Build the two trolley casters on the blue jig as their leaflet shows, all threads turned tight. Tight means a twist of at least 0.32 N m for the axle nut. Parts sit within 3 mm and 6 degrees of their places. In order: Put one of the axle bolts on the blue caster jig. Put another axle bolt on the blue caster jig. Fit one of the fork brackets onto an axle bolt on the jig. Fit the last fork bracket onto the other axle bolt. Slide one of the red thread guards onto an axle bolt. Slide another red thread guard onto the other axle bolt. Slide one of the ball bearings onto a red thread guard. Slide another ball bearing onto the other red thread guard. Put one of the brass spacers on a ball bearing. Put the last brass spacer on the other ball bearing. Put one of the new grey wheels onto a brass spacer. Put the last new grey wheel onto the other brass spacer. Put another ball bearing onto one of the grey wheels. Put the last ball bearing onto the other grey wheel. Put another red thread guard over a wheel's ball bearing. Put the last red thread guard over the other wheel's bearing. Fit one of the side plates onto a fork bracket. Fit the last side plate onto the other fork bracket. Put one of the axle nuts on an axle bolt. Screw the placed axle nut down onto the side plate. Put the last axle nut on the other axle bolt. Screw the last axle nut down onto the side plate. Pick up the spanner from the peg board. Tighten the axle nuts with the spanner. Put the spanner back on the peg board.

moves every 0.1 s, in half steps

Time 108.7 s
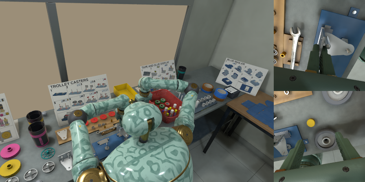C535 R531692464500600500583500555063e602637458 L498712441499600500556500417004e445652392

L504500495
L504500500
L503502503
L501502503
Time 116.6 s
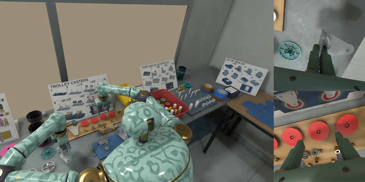C535 R462716474500600500583500555063e530655451 L422706389500600501559501419004e399658319

L553438538498502499500
L576468552
L586490558500502500500
L588496559
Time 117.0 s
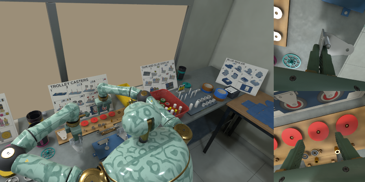C535 R462717474500600500583500555063e530655451 L438700400499600499558500418004e401650335

L588498559
L587500561
L587500561501502498500
L586500558
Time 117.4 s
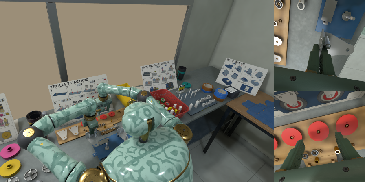C535 R462716474500600500583500555063e530655451 L457700413500600499557500418004e409647356

L579502553503502499500
L564506543
L540516528
L521526513
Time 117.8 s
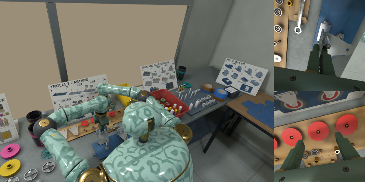C535 R462716474500600500583500555063e530655451 L468703422500600500557500418004e418646369

L509518504
L503504499
hold
hold
L500498500
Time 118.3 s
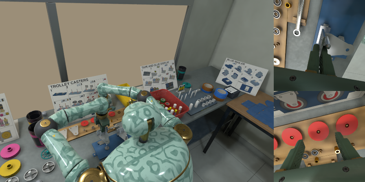C535 R462716474500600500583500555063e530655451 L469705422500600500557500418004e418648370

L500502500500502500500
L498504499
L498506499
L501508498
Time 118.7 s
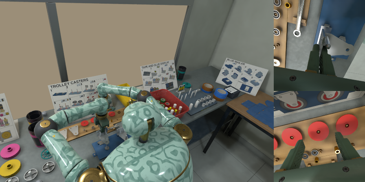C535 R462716474500600500583500555063e530655451 L468707422500600500556500417004e418649370

L503510499
L501510498
L501508498
L501508498
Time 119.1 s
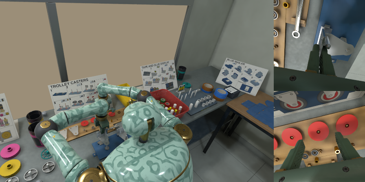C535 R462716474500600500583500555063e530655451 L468709422500600501556501417004e417651370

L501508498
L500508500
L499506502
L500504500
